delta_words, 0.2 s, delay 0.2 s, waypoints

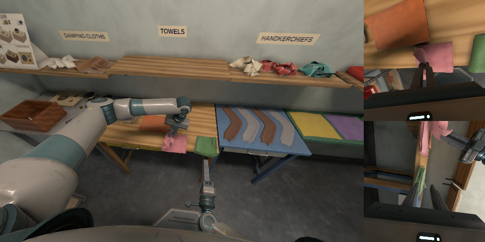R 130 666 276, 10 11 99, 1 -99 10, 40. L -64 622 444, -27 96 3, 95 27 -13, 9. Base. Camera 1487, 0 74 67, 100 0 0

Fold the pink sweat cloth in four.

R left 1 tipnear 1 L right 39 down 21 near 4 tipaway 1 tipleft 8 close 4 B500500500
